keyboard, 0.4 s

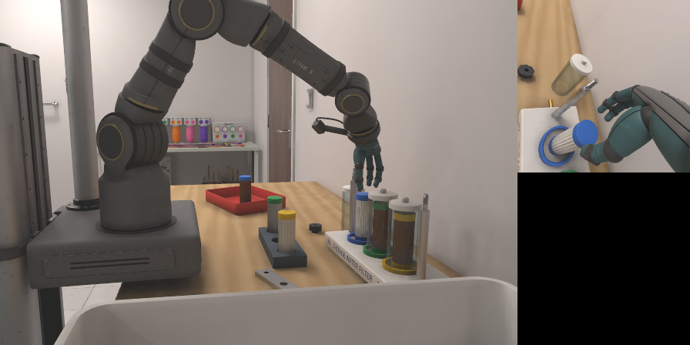R 230 168 885, 0 100 1, 63 -1 78, 48, tips 12 9 104, 20 70 105, 4 68 105. Base. Camera 328, 0 16 99, 100 0 0

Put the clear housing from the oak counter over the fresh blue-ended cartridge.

> d5 r38 w68 z33 thumb 0 -9 0 index 0 10 0 middle 1 12 0
